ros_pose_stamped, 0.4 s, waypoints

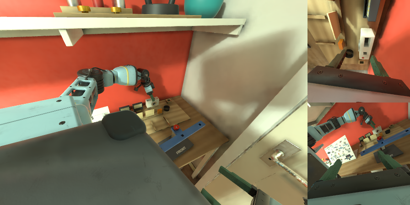R 299 23 268, 0 98 -22, 94 -8 -33, 110. L 522 591 142, 30 -10 -95, 43 90 5, 74. Base. Head 51 39. Camera 114 67 615, 49 61 -63, 78 -63 0
right_pose: {position: {x: 0.2987, y: 0.0232, z: 0.2684}, orientation: {x: -0.640, y: -0.449, z: -0.359, w: 0.511}}
right_gripper: {position: 0.1100}
left_pose: {position: {x: 0.5220, y: 0.5911, z: 0.1420}, orientation: {x: 0.223, y: 0.962, z: -0.012, w: 0.160}}
left_gripper: {position: 0.0736}
base: {forward: 0.0000, left: 0.0000, turn_left: 0.000}
head: {pan: 0.889, tilt: 0.676}

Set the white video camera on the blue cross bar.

right_pose: {position: {x: 0.2987, y: 0.0231, z: 0.2685}, orientation: {x: -0.640, y: -0.449, z: -0.359, w: 0.511}}
left_pose: {position: {x: 0.5311, y: 0.6071, z: 0.1159}, orientation: {x: 0.137, y: 0.976, z: -0.024, w: 0.169}}
